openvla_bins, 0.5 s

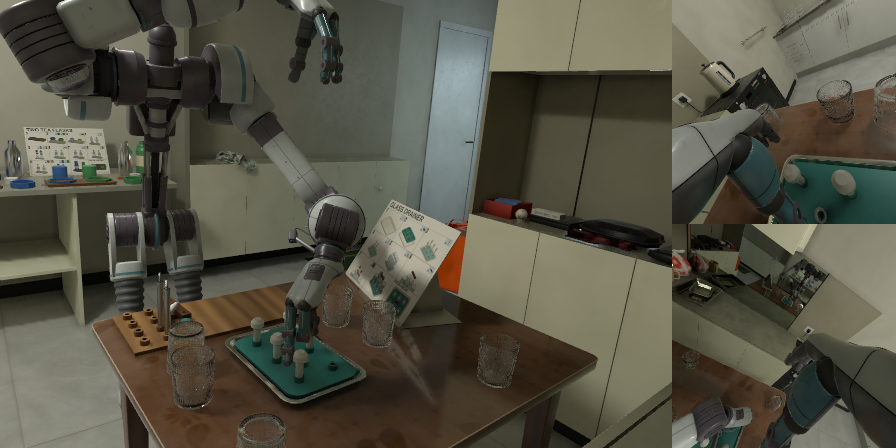R -44 -276 888, -7 97 24, 53 24 -81, 119, tips 21 -14 152, 30 130 154, 6 130 155. L -68 237 968, -8 98 20, 28 -18 94, 86, tips 21 14 151, 22 -129 153, 8 -55 94. Base. Camera 572, 7 -97 -24

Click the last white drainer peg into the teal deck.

128 128 128 128 128 128 255 128 128 128 128 128 128 128 128 128 111 100 135 125 111 121 117 128 111 130 128 146 130 128 128 128 128 128 128
